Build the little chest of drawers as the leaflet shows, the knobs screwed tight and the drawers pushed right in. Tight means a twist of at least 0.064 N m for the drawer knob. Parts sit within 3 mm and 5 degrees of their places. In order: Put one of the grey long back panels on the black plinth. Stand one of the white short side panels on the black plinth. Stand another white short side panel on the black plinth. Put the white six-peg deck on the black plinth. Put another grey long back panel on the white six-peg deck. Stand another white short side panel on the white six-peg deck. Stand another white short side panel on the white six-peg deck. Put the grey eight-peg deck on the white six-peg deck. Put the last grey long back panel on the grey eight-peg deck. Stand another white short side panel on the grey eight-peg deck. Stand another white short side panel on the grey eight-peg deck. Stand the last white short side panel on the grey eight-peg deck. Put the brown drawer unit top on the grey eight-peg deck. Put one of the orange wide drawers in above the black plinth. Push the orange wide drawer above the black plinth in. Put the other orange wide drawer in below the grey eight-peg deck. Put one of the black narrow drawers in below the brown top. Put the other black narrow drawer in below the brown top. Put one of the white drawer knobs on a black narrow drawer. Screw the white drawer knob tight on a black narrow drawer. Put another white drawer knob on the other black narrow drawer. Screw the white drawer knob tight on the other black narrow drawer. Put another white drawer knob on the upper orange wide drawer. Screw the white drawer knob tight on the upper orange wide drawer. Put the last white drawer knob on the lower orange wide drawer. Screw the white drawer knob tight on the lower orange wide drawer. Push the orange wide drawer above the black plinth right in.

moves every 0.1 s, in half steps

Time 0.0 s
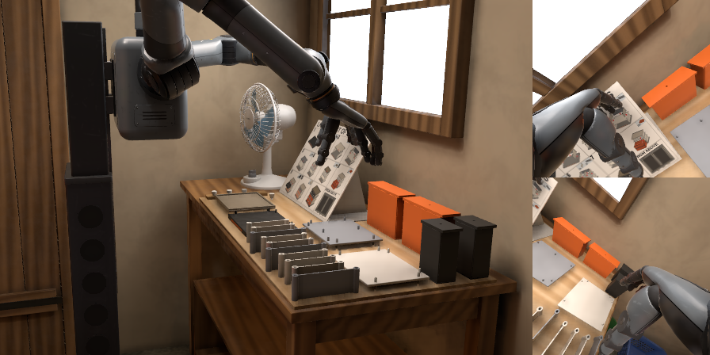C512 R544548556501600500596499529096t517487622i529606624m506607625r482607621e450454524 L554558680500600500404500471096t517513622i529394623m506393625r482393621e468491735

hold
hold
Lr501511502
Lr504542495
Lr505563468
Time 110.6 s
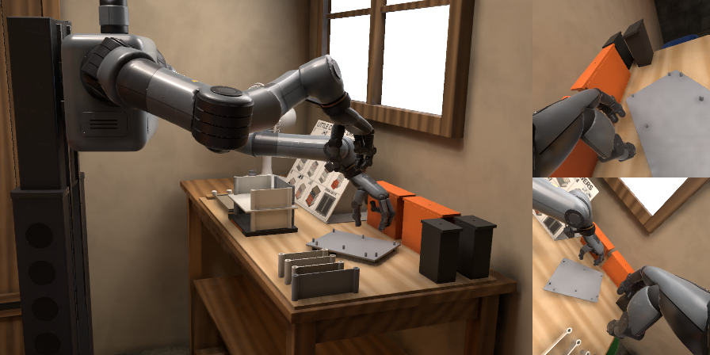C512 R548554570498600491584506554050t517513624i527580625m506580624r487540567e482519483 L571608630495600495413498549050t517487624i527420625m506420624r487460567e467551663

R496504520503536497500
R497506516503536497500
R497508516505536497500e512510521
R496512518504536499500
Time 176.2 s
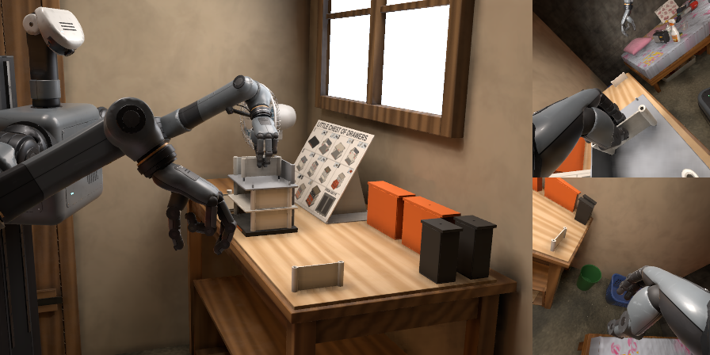C512 R473568473500600500600500492050t517514624i527580625m506580625r487540567e371562454 L496572664500600492470508595000t516460623i524447624m506446623r487458557e411556702

L500520500
L498514500
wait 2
L500500500
Lt503483493i499511495m500507496
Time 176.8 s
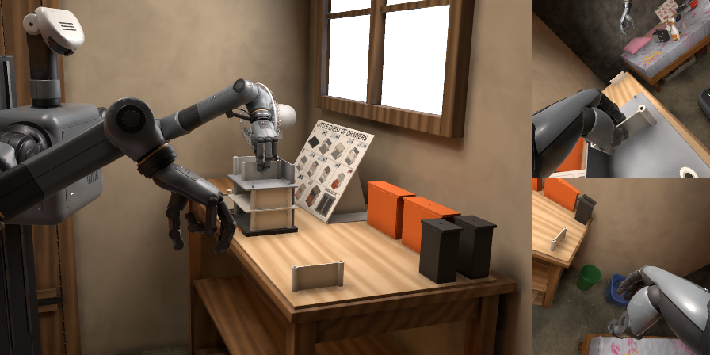C512 R473568473500600500600500492050t517514624i527580625m506580625r487540567e371562454 L496575664500600492470508595000t516460623i524447624m506446623r487458557e410557702

Lt501494498i500504499m500503499
Lt500501500i500499500m500499500
Lt500501500i500499500
Lt500501500i500498500m500498500
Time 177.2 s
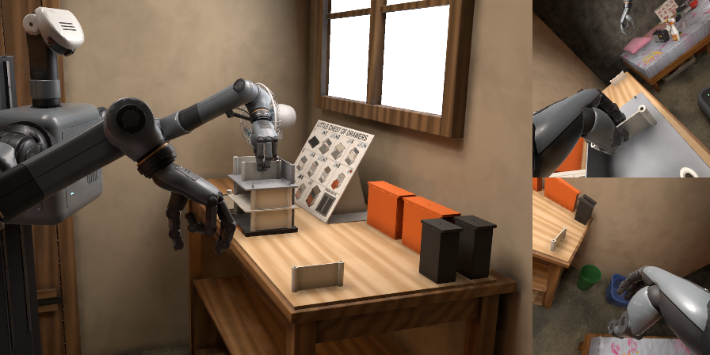C512 R473568473500600500600500492050t517514624i527580625m506580625r487540567e371562454 L496575664500600492470508595001t516463623i524445625m506445624r487458557e410557702

Lt500502500i500498500m500498500
Lt500505500i501493500m500494500r500501502
Lt500508500i501491500m500492500r500501505
Lr500502506
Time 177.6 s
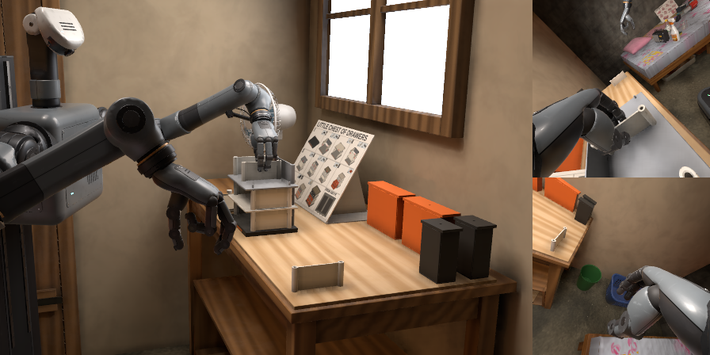C512 R473568473500600500600500492050t517514624i527580625m506580625r487540567e371562454 L496575664500600492470508595012t516467623i525439625m506439624r487459559e410557702

Li500497500m500496501r500501506
Lt501501501r500500505
hold
Lr500500502
hold
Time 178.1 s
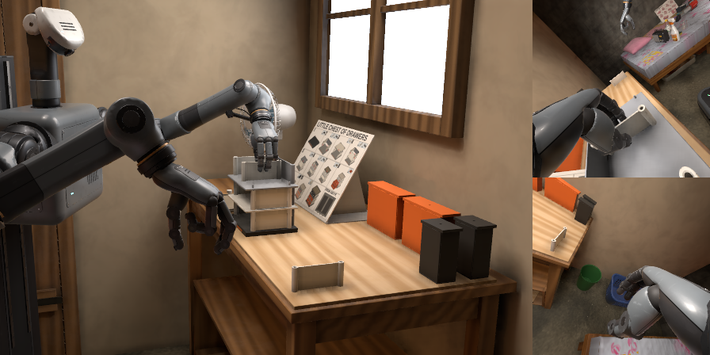C512 R473568473500600500600500492050t517514624i527580625m506580625r487540567e371562454 L496575664500600492470508595019t517471624i525436625m506435625r487459566e410557702

L500494500
L500472500
L501450494
L507444469
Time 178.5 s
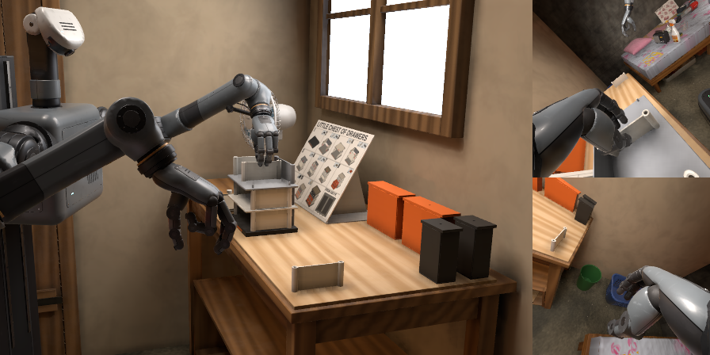C512 R473568473500600500600500492050t517514624i527580625m506580625r487540567e371562454 L496569663500600492470508595019t517471624i525436625m506435625r487460567e412555702

L515452440
L525464415
L527472404
L529478398500502498500
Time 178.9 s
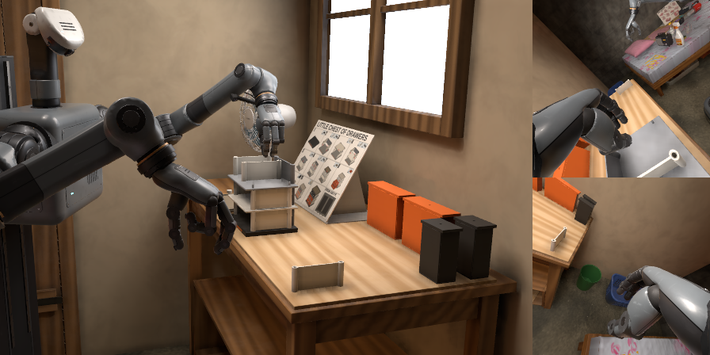C512 R473568473500600500600500492050t517514624i527580625m506580625r487540567e371562454 L500561649499600492470508595019t517471624i525436625m506435625r487460567e422553698

L529482398
L529486396e558494459
L529490396
L527496393
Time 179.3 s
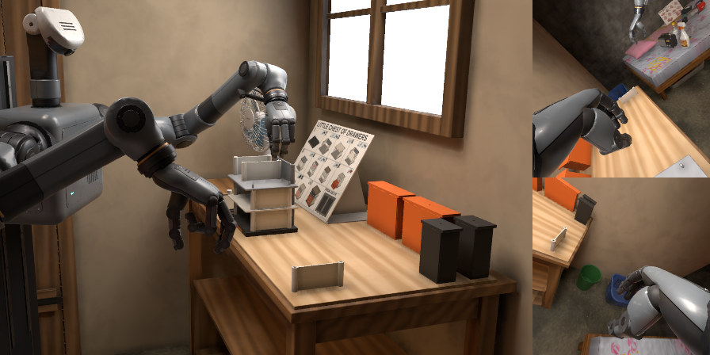C512 R473568473500600500600500492050t517514624i527580625m506580625r487540567e371562454 L507558627500600492471507595019t517471624i525436625m506435625r487460567e435552688

L527500393498500498500
L529500396
L529500396500500498500
L529502396
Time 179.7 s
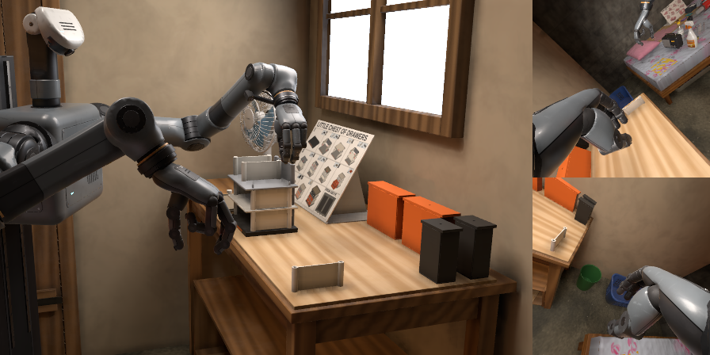C512 R473568473500600500600500492050t517514624i527580625m506580625r487540567e371562454 L514557601500600493471507595019t517471624i525436625m506435625r487460567e447552675

L529504396
L529514396498500498500
L529526398
L527544406
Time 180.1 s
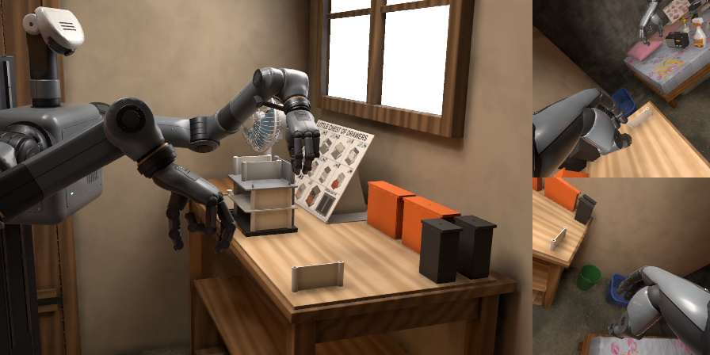C512 R473568473500600500600500492050t517514624i527580625m506580625r487540567e371562454 L520560579500600493471507595019t517471624i525436625m506435625r487460567e456551659

L525558413500500498500
L521570421e512512445
L520578427
L519584432498500498500
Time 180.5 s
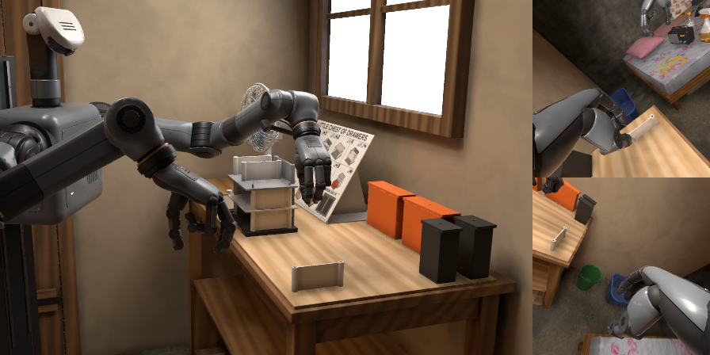C512 R473568472500600500600500492050t517514624i527580625m506580625r487540567e371562454 L525572563500600494471506596019t517471624i525436625m506435625r487460567e459553645

L519586432
L520582439
L515574448
L509562469
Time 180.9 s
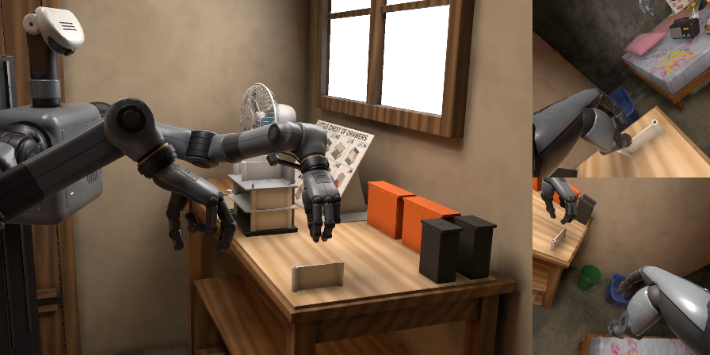C512 R473568472500600500600500492050t517514624i527580625m506580625r487540567e371562454 L529591547501600494472506596019t517471624i525436625m506435625r487460567e459557632

L505550489
L502530500
hold
hold
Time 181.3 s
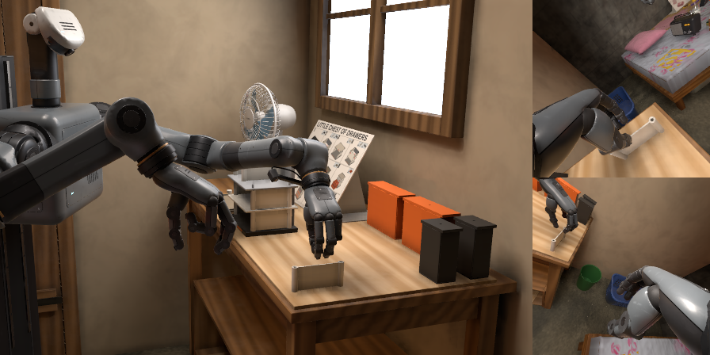C512 R473568473500600500600500492050t517514624i527580625m506580625r487540567e371562454 L529598546501600493472507596019t517471624i525436625m506435625r487460567e458560631

hold
L500514500
L500530500500500498500
L498538500
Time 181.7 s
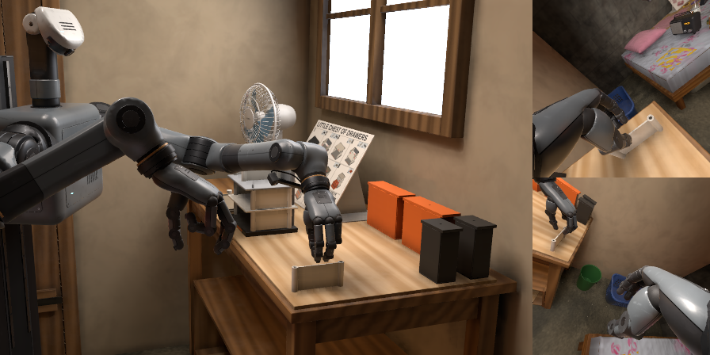C512 R473568473500600500600500492050t517514624i527580625m506580625r487540567e371562454 L529601546502600493472507596019t517471624i525436625m506435625r487460567e457561631

L498538500
L500536500
L500532502
L500518502
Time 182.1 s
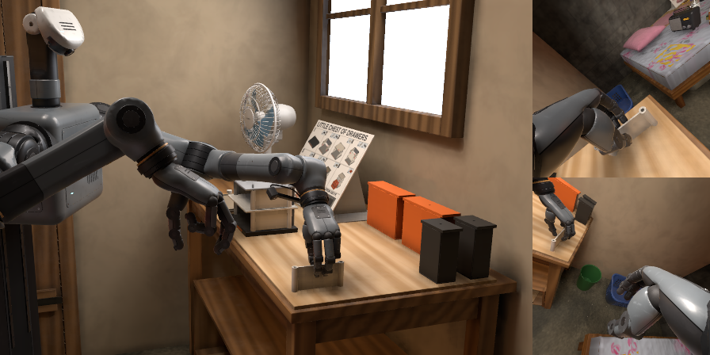C512 R473568473500600500600500492050t517514624i527580625m506580625r487540567e371562454 L529609546502600493472507596019t517471624i525436625m506435625r487460567e456565630

L500506500
hold
hold
Lt500495500i500503500m500503500
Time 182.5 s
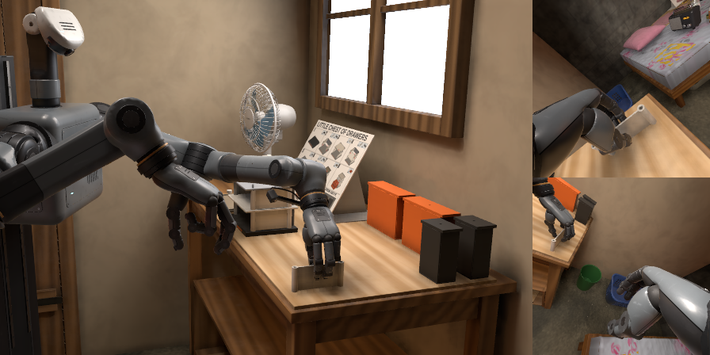C512 R473568473500600500600500492050t517514624i527580625m506580625r487540567e371562454 L529610546502600493472507596019t517471624i525436625m506435625r487460567e456565630

Lt500493500i499505500m500505500
Li499505500m500505500
Lt500494500i499506500m500505500
Lt500494500i499506500m500505500
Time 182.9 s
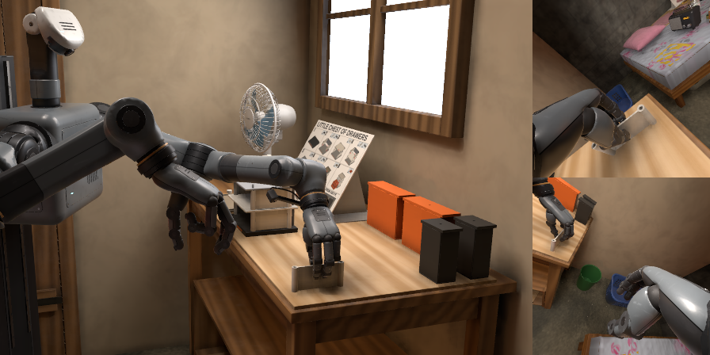C512 R473568473500600500600500492050t517514624i527580625m506580625r487540567e371562454 L529610546502600493472507596006t517464624i525441625m506441625r487460567e456565630

Lt500494500i499506500m500505500
L500494500t500497500m500505500
L500474502t500493498i500504499m500502499
L498452510t502482493i499508496m500506496r500500498
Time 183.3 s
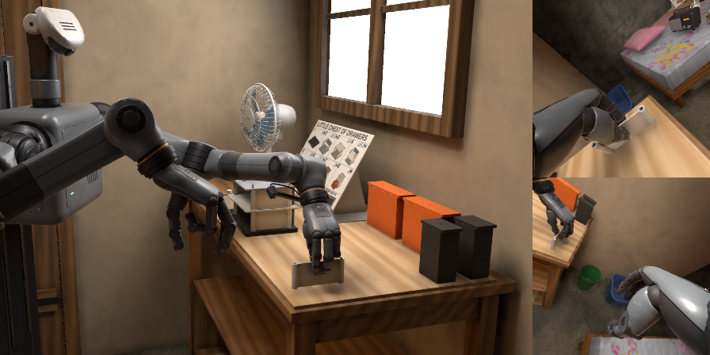C512 R473568472500600500600500492050t517514624i527580625m506580625r487540567e371562454 L529606546502600493472507596000t516461625i524445625m506445625r487460566e456564630

L493438533t503474488i499512494m500510494r500500497e507480542
L486436556t504473487i499514493m500512493r500500497
L482436574t504474488r500500497
L478438581r500500497
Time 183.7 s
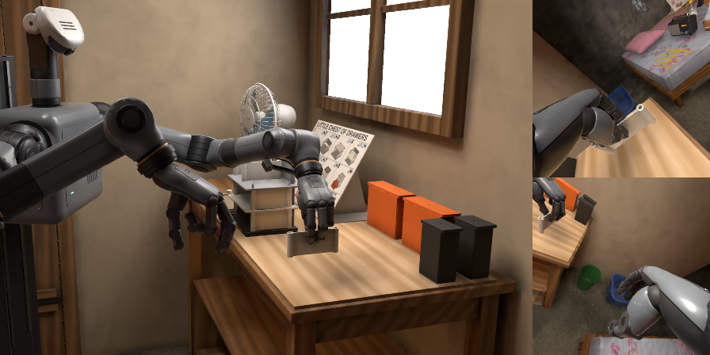C512 R473568473500600500600500492050t517514624i527580625m506580625r487540567e371562454 L526592559503600493471507596000t516459624i524445625m506445624r487460562e457562643

L478440583m500511494r500500497
L480438582
L478438581r500500497
L478438583
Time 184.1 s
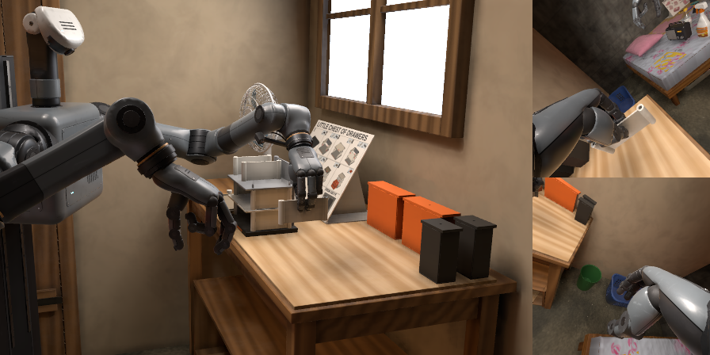C512 R473568473500600500600500492050t517514624i527580625m506580625r487540567e371562454 L521579576503600493471507596000t516459624i524445625m506445624r487460559e454559658

L479442586
L479446587r500499499
L476456591501502504500
L475466595e466486560
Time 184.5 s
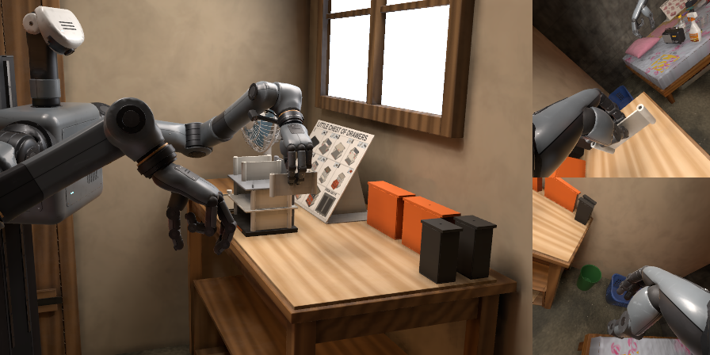C512 R473568473500600500600500492050t517514624i527580625m506580625r487540567e371562454 L517569593502600493472507596000t516459624i524445625m506445624r487459558e449556671

L476476599r500499499e460488563
L476484601e454492562
L473494603
L473498603
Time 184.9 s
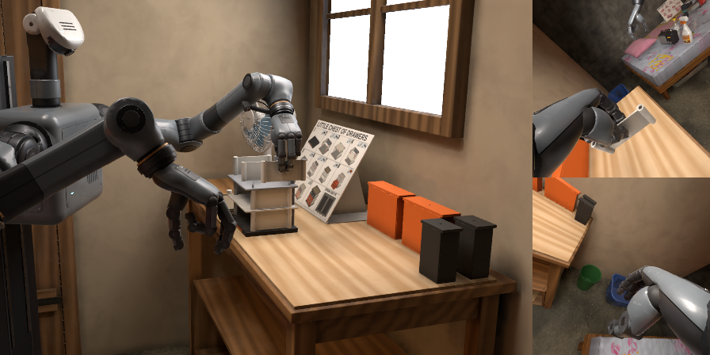C512 R473568473500600500600500492050t517514624i527580625m506580625r487540567e371562454 L511565617502600493472507596000t516459624i524445625m506445624r487458557e439555684

L474500601
L474502601
L475504595
L480508584
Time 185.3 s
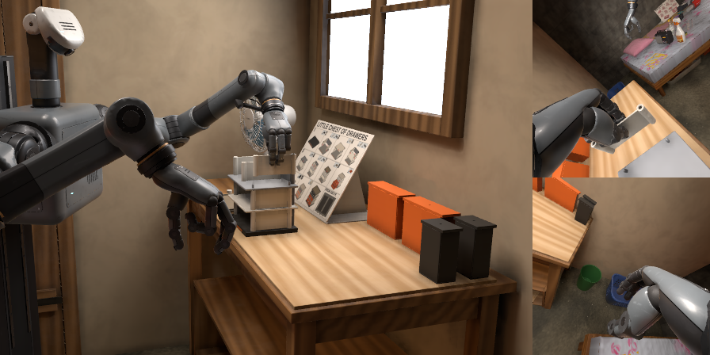C512 R473568473500600500600500492050t517514624i527580625m506580625r487540567e371562454 L505565638502600493472507596000t516459624i524445625m506445624r487458557e427554694

L488520553
L495530521
L499524506
hold
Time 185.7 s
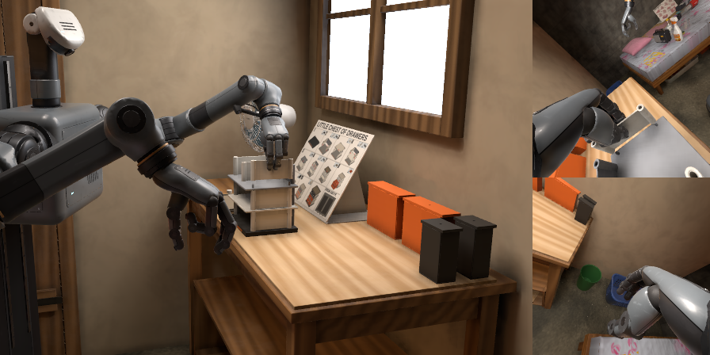C512 R473568473500600500600500492050t517514624i527580625m506580625r487540567e371562454 L504570642501600494472507596000t516459624i524445625m506445624r487458557e422555697

hold
hold
L500502500502498500500
L498508500502496500500
L498512502502496500500
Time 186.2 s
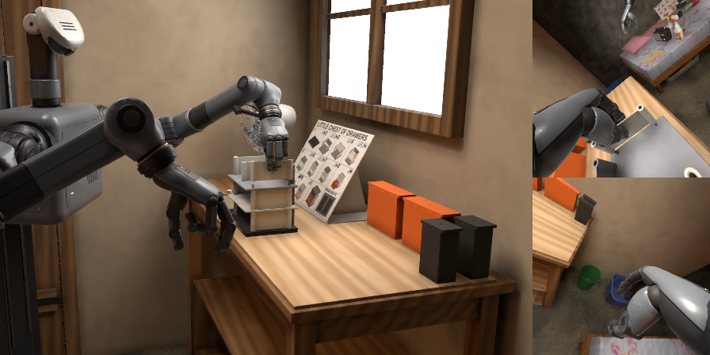C512 R473568473500600500600500492050t517514624i527580625m506580625r487540567e371562454 L504571642501600495471505596000t516459624i524445625m506445624r487458557e422555697

L498516502
L500520500
L500520500
L500512500
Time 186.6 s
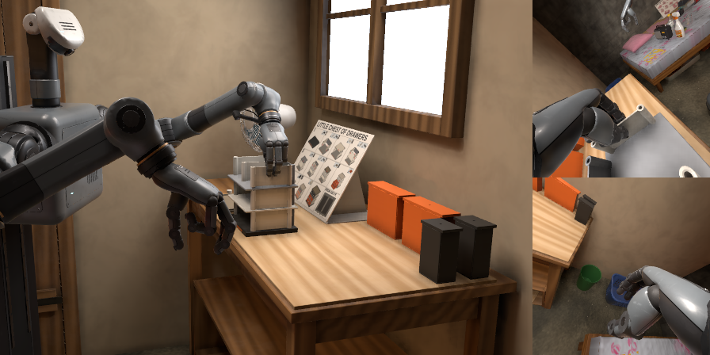C512 R473568473500600500600500492050t517514624i527580625m506580625r487540567e371562454 L503575643501600495470505595000t516459624i524445625m506445624r487458557e421556698

Lt505474488r500499500
hold
L500502500
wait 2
Lt503487495i499507497m500506497
Lt501500500i500501500m500501500
Lt500501500i500499500m500499500
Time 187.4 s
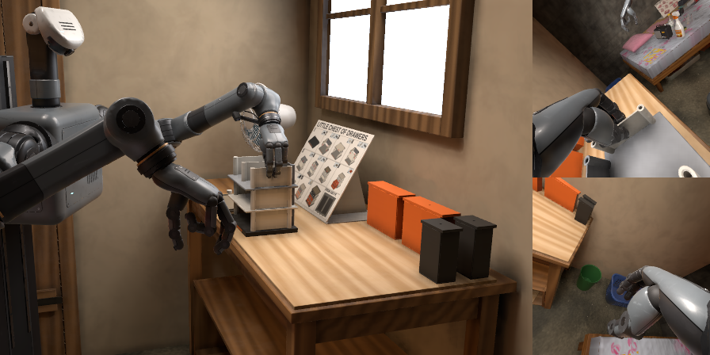C512 R473568473500600500600500492050t517514624i527580625m506580625r487540567e371562454 L503575643501600495470505595000t517460624i524444625m506445624r486457557e421557698

Lt500501500i500498500m500498500
Lt500501500i500498500m500498500
L500500500t500502500i500497500m500497500
Lt500510500i501492500m500492500r500501504
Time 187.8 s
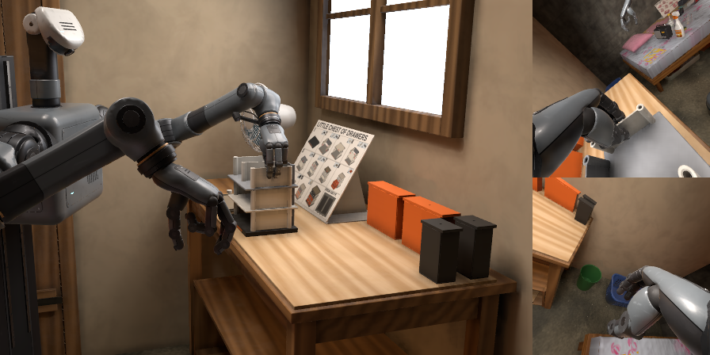C512 R473568473500600500600500492050t517514624i527580625m506580625r487540567e371562454 L503575643501600495470505595005t517463624i525441625m506441624r486457557e421557698

Lt500514500i501488500m500487500r500501505
Lt500517499i501484500m500484500r500501505
Lt500517499i502484500m500483500r500501505
Lt500512500i501490500m500490500r500501504
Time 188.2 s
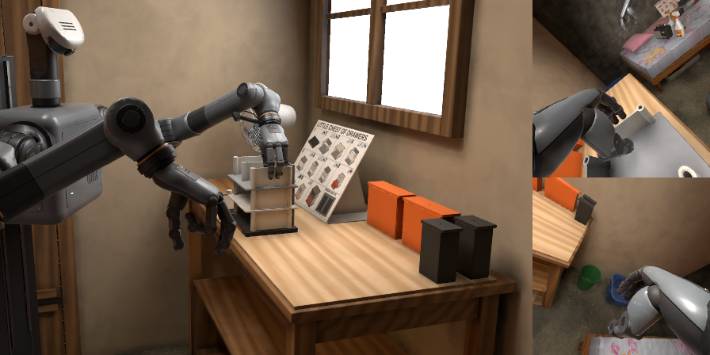C512 R473568473500600500600500492050t517514624i527580625m506580625r487540567e371562454 L503575643501600495470505595039t517480623i526424625m506424624r487459563e421557698

Lm500496500r500501504
hold
hold
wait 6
L500484500
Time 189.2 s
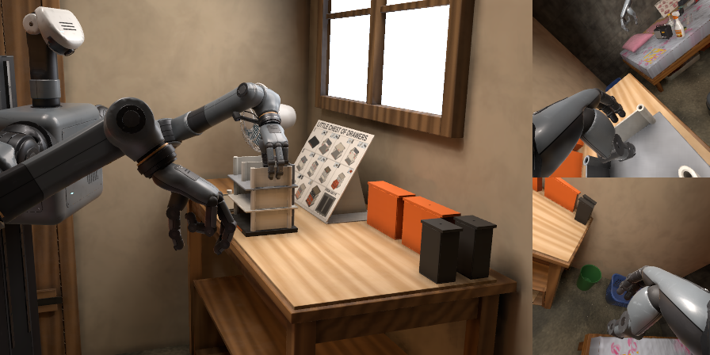C512 R473568473500600500600500492050t517514624i527580625m506580625r487540567e371562454 L503575643501600495470505595050t516487624i527420625m506420624r487460567e421557698

L500460500e508480500
L500436500e513470499
L500420500
L500420500
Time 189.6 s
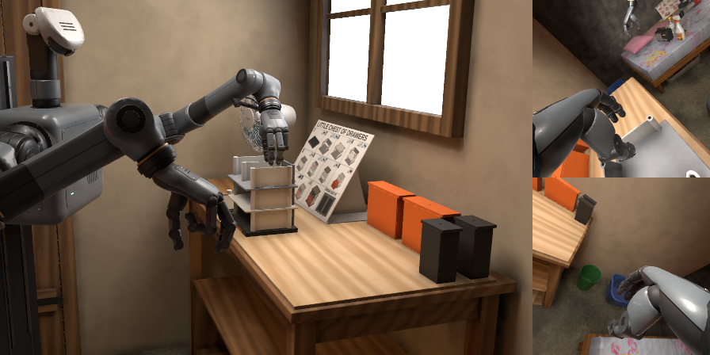C512 R473568473500600500600500492050t517514624i527580625m506580625r487540567e371562454 L504563643501600495470505595050t516487624i527420625m506420624r487460567e424551697

L500434500
L500456500
L500480500
hold
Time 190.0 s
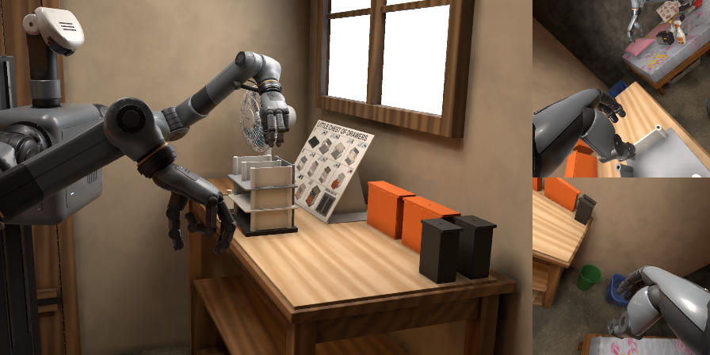C512 R473568473500600500600500492050t517514624i527580625m506580625r487540567e371562454 L504552643501600495470505595050t516487624i527420625m506420624r487460567e427548696

hold
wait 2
B501500498
B504500490
L500500500 B509500477
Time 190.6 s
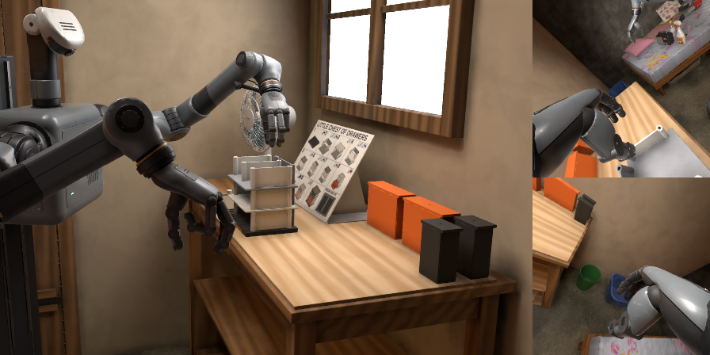C512 R473568472500600500600500492050t517514624i527580625m506580625r487540567e370562454 L504552642501600495471505595050t516487624i527420625m506420624r487460567e428548695

R500502498 B514500464
R501502496 L503502495 B519499455
R501502496 B522499446
B525499439
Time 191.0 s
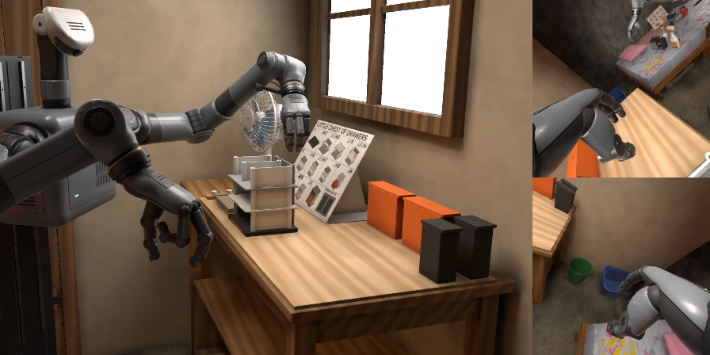C512 R464568456500600500597500478050t517514624i527580625m506580625r487540567e360562453 L519553620500600495484505599050t516487624i527420625m506420624r487460567e451548684

R498500498 L500498498 B528498434
B530498428
B531498425
B531498424
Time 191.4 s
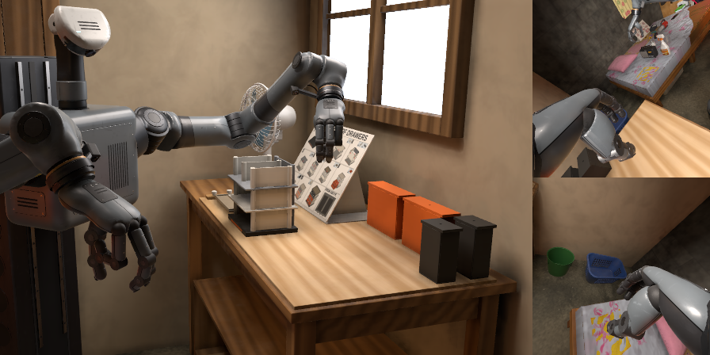C512 R447568434500600500590500457050t517514624i527580625m506580625r487540567e345563454 L536553582499600495506505600050t516487624i527420625m506420624r487460567e484548659

B531498425
B530498427
B528498432
B525498438
